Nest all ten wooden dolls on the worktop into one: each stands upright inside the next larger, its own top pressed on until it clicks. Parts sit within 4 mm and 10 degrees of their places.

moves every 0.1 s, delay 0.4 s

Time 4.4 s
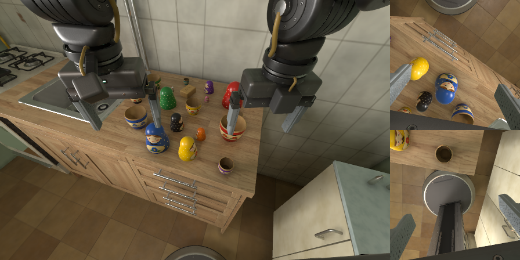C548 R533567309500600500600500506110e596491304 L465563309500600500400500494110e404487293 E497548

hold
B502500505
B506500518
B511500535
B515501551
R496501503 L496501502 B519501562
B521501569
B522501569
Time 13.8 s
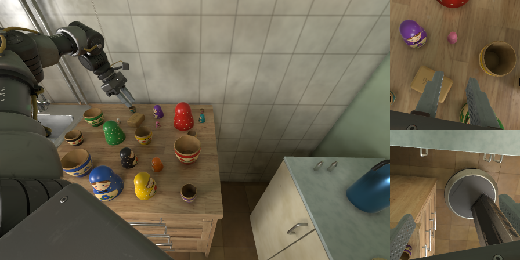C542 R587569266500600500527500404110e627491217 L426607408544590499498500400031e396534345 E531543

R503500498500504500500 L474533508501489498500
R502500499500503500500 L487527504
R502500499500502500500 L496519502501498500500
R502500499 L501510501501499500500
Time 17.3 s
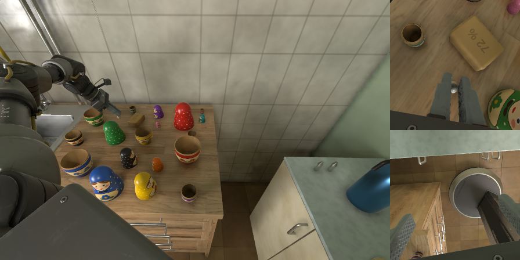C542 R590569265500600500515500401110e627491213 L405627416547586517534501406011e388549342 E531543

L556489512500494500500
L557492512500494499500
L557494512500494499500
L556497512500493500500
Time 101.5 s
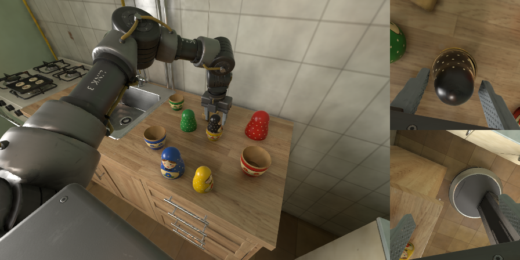C542 R590569265500600500515500401110e627490213 L521616389505599510589500453065e465527356 E531543

L486504445511472497500e498482493
L486507443511471498500e516477488
L486509443510472500500e534479483
L486510444510472501500e549477476
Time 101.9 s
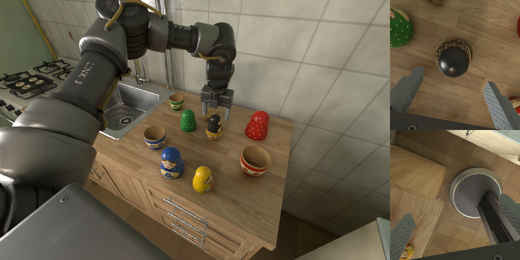C542 R590569265500600500515500401110e627490213 L520606384505599514592500462079e460521355 E531543

L485511443510471502500e562480469
L484510445510472503500e570483460
L485510450509475504500e566488458
L487509457508478504500e557496462
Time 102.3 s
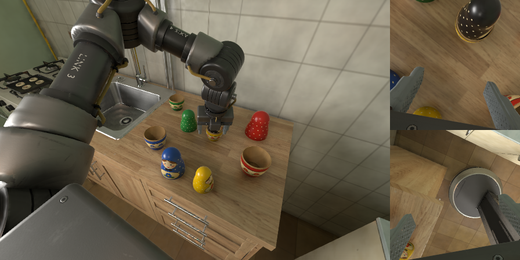C542 R590569265500600500515500401110e627491213 L514608360499595531600500502079e464513351 E531543

L490507468505483504500e540502474
L493505479503489503500
L496503490
L498502496500498501500
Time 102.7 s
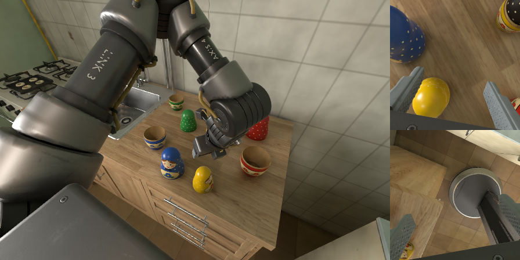C542 R590569265500600500515500401110e627491213 L508612339484590541593499538079e488506337 E531543

hold
hold
hold
L501507500
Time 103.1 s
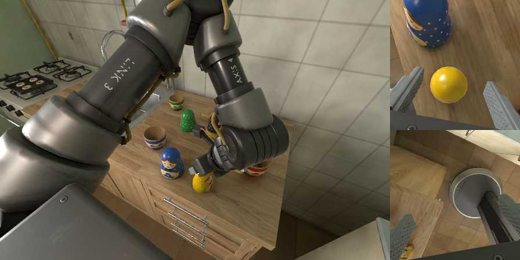C542 R590569265500600500515500401110e627491213 L505614330473586543585500553079e499507330 E531543

L501515501
L501525501
L500529500
L500525500
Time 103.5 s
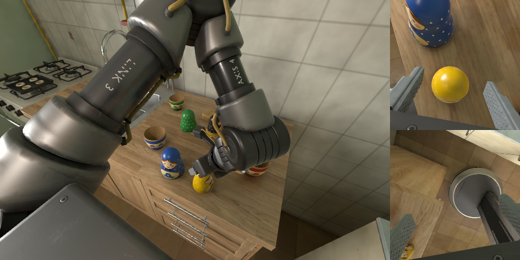C542 R590569265500600500515500401110e627491213 L505614330473586543585500553079e500507330 E531543

L500517500500500499460
L500509500500500499460
L500505499500500500460
L500501500500500500460
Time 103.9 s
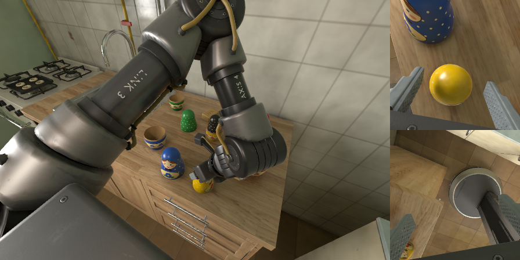C542 R590569265500600500515500401110e627491213 L506622330473586542584501553079e504515331 E531543

L500500500500500500460
L500500500500500500490
L500500500500500500490
L500500500500500500490
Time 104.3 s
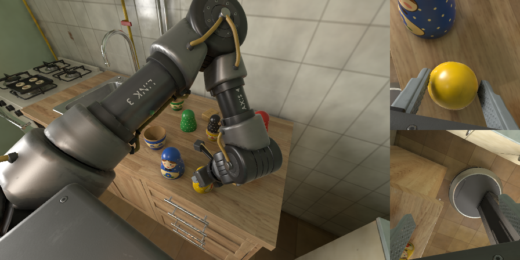C542 R590569265500600500515500401110e627491213 L506627330473586542584500554058e506520333 E531543

hold
hold
hold
L500492501
L501484504500501500500
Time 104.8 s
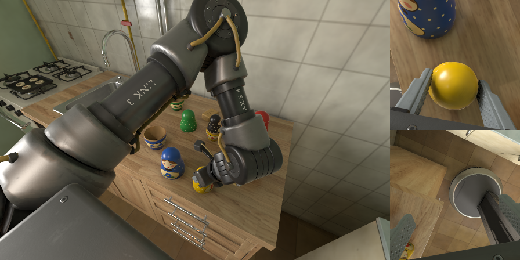C542 R590569265500600500515500401110e627491213 L506627330473586542584500554057e506520333 E531543

L503473513500504500500e482472499
L505466523500508500500
L508461533500511500500
L510461540500513500500
L511463544500514500500
L511464546501515499500
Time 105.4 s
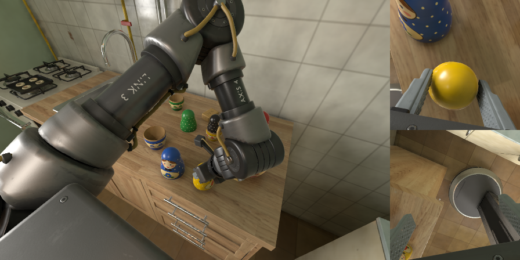C542 R590569265500600500515500401110e627491213 L506622332474586543586500552057e503515332 E531543

L512466546501516499500e462482506
L512467547501516500500e464485506
L512470548500516500500e467490506
L513471550500517500500
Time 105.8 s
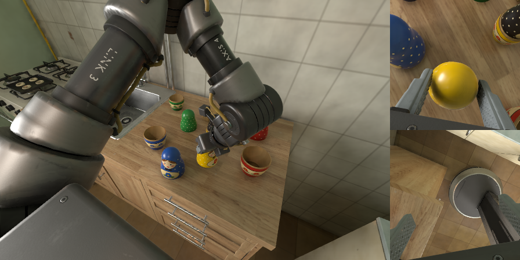C542 R590569265500600500515500401110e627491213 L510608344480587546592501539057e488502335 E531543

L514475552501518499500
L513481551501517499500e474511516
L511493545501515500500e481518519
L510504536501512500500e488523519
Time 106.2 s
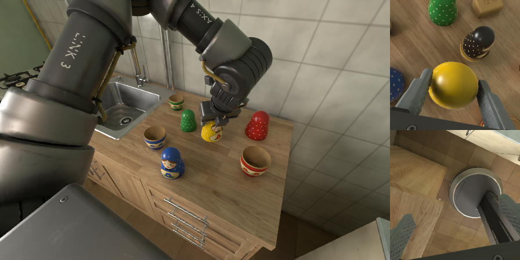C542 R590569265500600500515500401110e627491213 L515594365491587549599500517057e473497338 E531543

L507512523501508500500e493521516
L504514510e496518512
L501509502500502500500
L501504499
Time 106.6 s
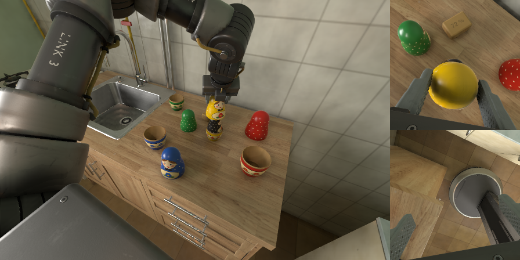C542 R590569265500600500515500401110e627491213 L520586384503587550600500494057e463500343 E531543

hold
hold
hold
L500507499
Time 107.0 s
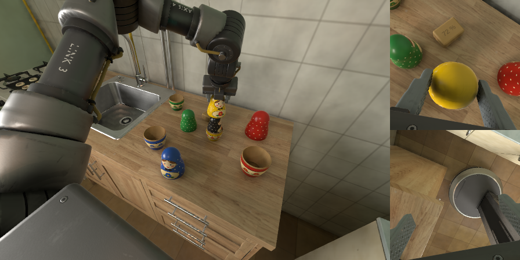C542 R590569265500600500515500401110e627491213 L521591390506586550599500487057e462506347 E531543

L499514499
L499526499
L500533500e502527514
L500537500e502531515
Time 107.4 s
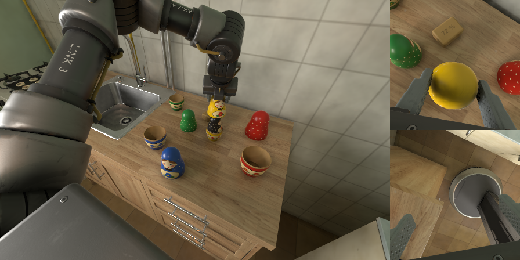C542 R590569265500600500515500401110e627490213 L521591390507586550599500486057e462507348 E531543

L500534500
L500528500
L500520499
L500514499
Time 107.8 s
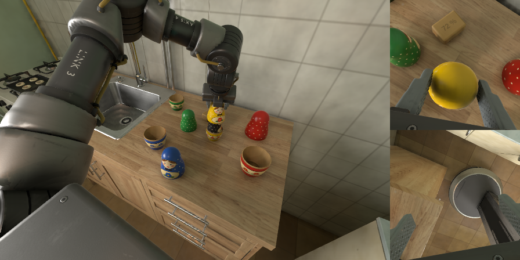C542 R590569265500600500515500401110e627491213 L521600390507587550599500486057e463513351 E531543

L500511499
L500507500
hold
hold
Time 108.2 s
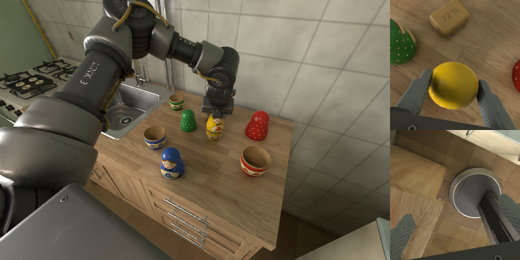C542 R590569265500600500515500401110e627490213 L521611390507587550599500486057e464521354 E531543

hold
L500495500
L499484500
L497467504
